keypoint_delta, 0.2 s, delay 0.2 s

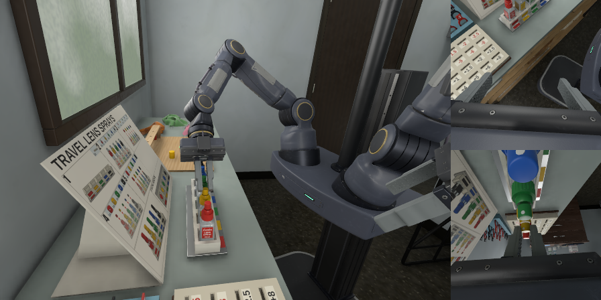R -32 284 470, 15 68 -71, 98 0 21, 14. L 255 176 276, -45 81 38, 64 0 77, 110. Base. Camera 410, 2 37 93, 100 -6 0

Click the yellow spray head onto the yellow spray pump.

R500494499507503504494502501 L500500500499500499499499499 B500500500
